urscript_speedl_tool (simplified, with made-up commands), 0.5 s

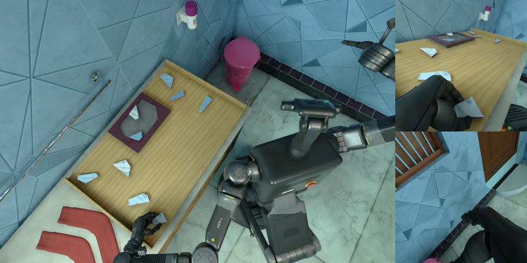R 608 736 616, -19 59 78, 96 29 2, 96, tips 15 -12 123, 21 106 124, 4 106 125, -13 107 122, -28 104 102. L -213 1074 -39, 61 74 27, 41 0 -91, 17, tips 15 -23 124, 15 -66 125, 7 -43 71, -10 -40 63, -21 -39 57. Base. Camera 1103, -3 94 33, 100 3 0

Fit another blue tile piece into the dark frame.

right: speedl(in_tool([0.000, 0.000, 0.000, 0.00, 0.00, 0.00]), a=5)
right: rq_move(0)
right: set_thumb([0.000, 0.000, 0.000])
right: set_index([0.000, 0.000, 0.000])
right: set_middle([0.000, 0.000, 0.000])
right: set_ring([0.000, 0.000, 0.000])
right: set_little([0.000, 0.000, 0.000])
left: speedl(in_tool([0.044, -0.163, -0.039, 0.09, 0.16, -0.04]), a=5)
left: rq_move(249)
left: set_thumb([0.000, 0.006, 0.002])
left: set_index([-0.001, -0.006, 0.002])
left: set_middle([0.000, 0.000, -0.011])
left: set_ring([0.000, -0.001, -0.009])
left: set_little([0.000, -0.002, -0.007])
set_base([0.000, 0.000, 0.000])
